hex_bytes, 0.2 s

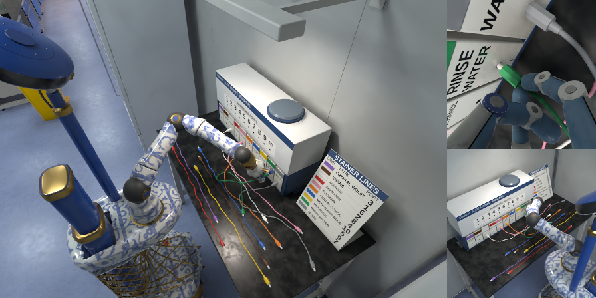R 168 995 804, 44 86 24, -76 50 -41, 15, tips 0 28 100, 8 4 145, -9 3 145. Base. Camera 1892, -2 70 71, 100 3 0

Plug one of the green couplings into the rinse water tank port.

7FE7DC804800800800FFF800800800800800800800800800800800800
